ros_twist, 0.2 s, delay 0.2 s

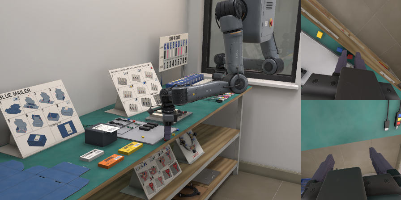R 250 -300 911, 0 0 -100, 0 -100 0, 94. L 256 421 826, 0 0 -100, -51 86 0, 22. Base. Camera -551 2058 1476, 47 -85 -25, -87 -49 1

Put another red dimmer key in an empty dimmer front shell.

right_twist: {linear: {x: 0.000, y: 0.000, z: 0.000}, angular: {x: 0.00, y: 0.00, z: 0.00}}
right_gripper: {position: 0.094}
left_twist: {linear: {x: 0.002, y: 0.000, z: -0.008}, angular: {x: 0.00, y: 0.00, z: 0.00}}
left_gripper: {position: 0.009}
cmd_vel: {linear: {x: 0.000, y: 0.000}, angular: {z: 0.00}}
